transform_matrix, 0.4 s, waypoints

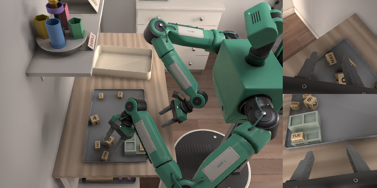R 421 75 115, 72 2 -69, 2 -100 0, 66. L 664 222 144, 51 34 -79, 65 -75 10, 50. Base. Camera 583 751 1060, -5 -66 -75, -100 4 4
right matrix: 0.689 0.023 0.724 0.421 0.012 -1.000 0.020 0.075 0.725 -0.005 -0.689 0.115; gripper: 0.066
left matrix: 0.559 0.653 0.511 0.664 0.566 -0.751 0.341 0.222 0.606 0.099 -0.789 0.144; gripper: 0.050
base: 0.000 0.000 0.000

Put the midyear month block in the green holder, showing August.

right matrix: 0.690 0.017 0.724 0.396 0.012 -1.000 0.012 0.024 0.724 0.000 -0.690 0.124
left matrix: 0.399 0.835 0.379 0.684 0.669 -0.548 0.503 0.200 0.627 0.053 -0.777 0.102
